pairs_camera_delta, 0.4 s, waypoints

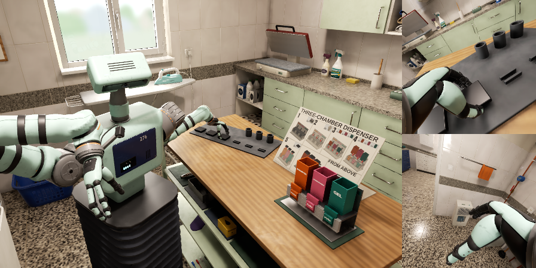R -201 158 665, 48 84 26, -6 33 -94, 81, tips 13 -10 103, 18 89 104, 3 90 105. L 135 12 1683, 29 94 20, -65 35 -68, 45, tips 13 -12 104, 17 -69 105, 3 -70 105. Base. Camera 760, -3 -90 -43

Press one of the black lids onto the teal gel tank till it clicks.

R: position x=+0 y=+0 z=+0 | L: position x=+1 y=-7 z=-4 grip=-15 thumb thumb_x=+4 thumb_y=-40 thumb_z=-15 index index_x=+0 index_y=+29 index_z=-7 middle middle_x=+1 middle_y=+17 middle_z=-4 | base forward=+0 left=+0 turn_left=+0.0
